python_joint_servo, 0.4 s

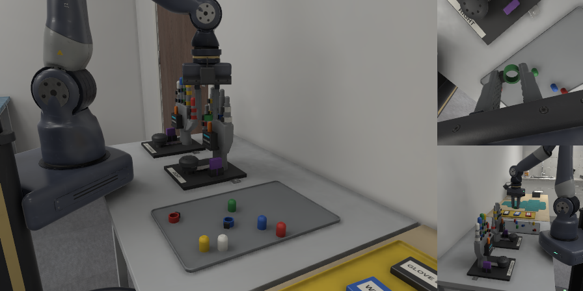R joints 61 14 107 0 59 -94, 221 -289 205, -1 0 -100, 55 -83 0, 27. Torso joints 472. Base. Camera -424 -663 362, 84 45 -30, 47 -88 0
arm.servo_j([1.059, 0.243, 1.871, -0.008, 1.027, -1.640])
arm.gripper.move(0.027)
torso.move(0.472)
base.move(0.000, 0.000, 0.000)

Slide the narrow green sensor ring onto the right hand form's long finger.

arm.servo_j([0.840, 0.205, 1.709, -0.003, 1.225, -1.656])
arm.gripper.move(0.021)
